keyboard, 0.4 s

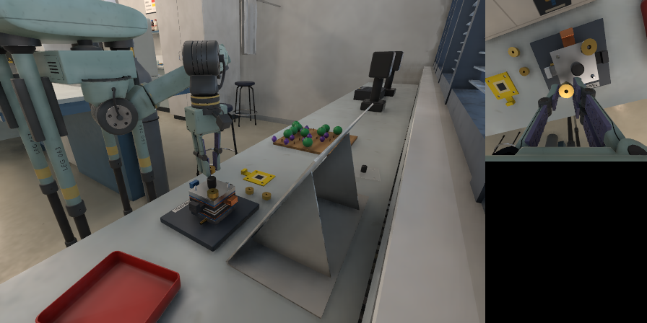R -84 257 541, 0 100 0, -79 0 -62, 24. Base. Camera 386, 0 42 91, 100 1 0

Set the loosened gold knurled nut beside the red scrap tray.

> a31 r14 s36 e6 x9
